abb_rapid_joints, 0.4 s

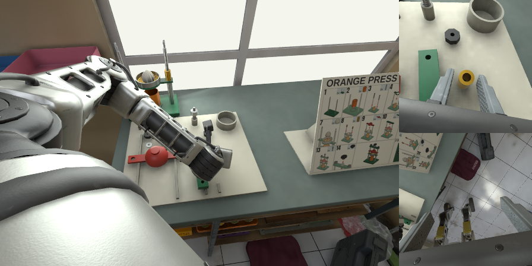R joints 124 33 -109 73 -63 99 -143, 505 -212 407, 0 0 -100, 0 -100 0, 110. L joints 61 51 -109 120 8 -86 -60, 409 260 41, 62 34 -71, 48 -88 0, 38. Torso joints 467. Base. Head 41 48. Camera 99 52 539, 50 44 -74, 66 -75 0
T_ROB_R: MoveAbsJ [124.4,33.2,-109.3,73.2,-63.1,98.7,-142.8], vmax, fine, tool0;
T_ROB_R: g_MoveTo 110.0;
T_ROB_L: MoveAbsJ [60.8,51.0,-109.1,119.8,8.1,-86.0,-60.0], vmax, fine, tool0;
T_ROB_L: g_MoveTo 38.4;
Set_torso [467.5];
Set_base [0.0,0.0,0.0];
Set_head [41.4,48.0];

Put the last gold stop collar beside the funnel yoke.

T_ROB_L: MoveAbsJ [60.7,51.0,-109.1,118.8,8.0,-85.0,-60.1], vmax, fine, tool0;
T_ROB_L: g_MoveTo 0.4;
Set_base [0.0,0.1,0.0];
